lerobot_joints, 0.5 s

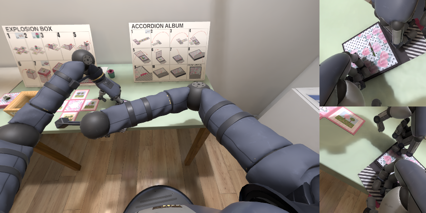R joints 76 -4 -91 101 -139 99 -68, 424 152 -4, -2 14 -99, 99 -13 -4, 5, tips 18 32 107, 18 60 107, 6 44 74, -10 40 66, -21 39 60. L joints 64 27 -51 78 80 -101 -67, 562 155 16, 11 27 -96, 33 90 29, 27, tips 17 -18 106, 16 -77 108, 6 -44 74, -10 -40 66, -21 -39 60. Torso joints 562. Head -10 50. Camera 124 -13 470, 64 -11 -76, -17 -99 0
{"right_j1.pos": 75.7, "right_j2.pos": -4.1, "right_j3.pos": -91.3, "right_j4.pos": 101.4, "right_j5.pos": -139.2, "right_j6.pos": 98.7, "right_j7.pos": -68.2, "right_grip.pos": 5, "right_thumb_x.pos": 18.0, "right_thumb_y.pos": 31.9, "right_thumb_z.pos": 107.3, "right_index_x.pos": 18.3, "right_index_y.pos": 60.1, "right_index_z.pos": 106.8, "right_middle_x.pos": 6.2, "right_middle_y.pos": 43.6, "right_middle_z.pos": 74.0, "right_ring_x.pos": -9.8, "right_ring_y.pos": 40.0, "right_ring_z.pos": 66.5, "right_little_x.pos": -21.3, "right_little_y.pos": 39.3, "right_little_z.pos": 59.9, "left_j1.pos": 64.2, "left_j2.pos": 27.0, "left_j3.pos": -51.2, "left_j4.pos": 78.0, "left_j5.pos": 80.0, "left_j6.pos": -101.3, "left_j7.pos": -67.3, "left_grip.pos": 28, "left_thumb_x.pos": 16.5, "left_thumb_y.pos": -17.8, "left_thumb_z.pos": 106.3, "left_index_x.pos": 16.1, "left_index_y.pos": -76.5, "left_index_z.pos": 107.6, "left_middle_x.pos": 6.3, "left_middle_y.pos": -43.7, "left_middle_z.pos": 74.1, "left_ring_x.pos": -9.7, "left_ring_y.pos": -39.8, "left_ring_z.pos": 66.1, "left_little_x.pos": -21.0, "left_little_y.pos": -38.8, "left_little_z.pos": 59.9, "t1.pos": 562.0, "pan.pos": -9.7, "tilt.pos": 49.8}

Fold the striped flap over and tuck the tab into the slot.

{"right_j1.pos": 77.5, "right_j2.pos": -2.2, "right_j3.pos": -89.4, "right_j4.pos": 98.5, "right_j5.pos": -130.3, "right_j6.pos": 93.9, "right_j7.pos": -71.9, "right_grip.pos": 4, "right_thumb_x.pos": 16.9, "right_thumb_y.pos": 34.2, "right_thumb_z.pos": 105.4, "right_index_x.pos": 18.1, "right_index_y.pos": 60.9, "right_index_z.pos": 107.9, "right_middle_x.pos": 6.1, "right_middle_y.pos": 43.6, "right_middle_z.pos": 73.9, "right_ring_x.pos": -9.8, "right_ring_y.pos": 40.0, "right_ring_z.pos": 66.8, "right_little_x.pos": -21.1, "right_little_y.pos": 39.3, "right_little_z.pos": 60.2, "left_j1.pos": 63.9, "left_j2.pos": 26.7, "left_j3.pos": -52.1, "left_j4.pos": 77.6, "left_j5.pos": 79.0, "left_j6.pos": -101.0, "left_j7.pos": -67.5, "left_grip.pos": 34, "left_thumb_x.pos": 16.6, "left_thumb_y.pos": -17.5, "left_thumb_z.pos": 106.1, "left_index_x.pos": 14.2, "left_index_y.pos": -86.5, "left_index_z.pos": 111.3, "left_middle_x.pos": 6.3, "left_middle_y.pos": -43.8, "left_middle_z.pos": 73.9, "left_ring_x.pos": -9.7, "left_ring_y.pos": -40.3, "left_ring_z.pos": 66.2, "left_little_x.pos": -20.8, "left_little_y.pos": -38.7, "left_little_z.pos": 59.9, "t1.pos": 561.0, "pan.pos": -9.6, "tilt.pos": 49.8}
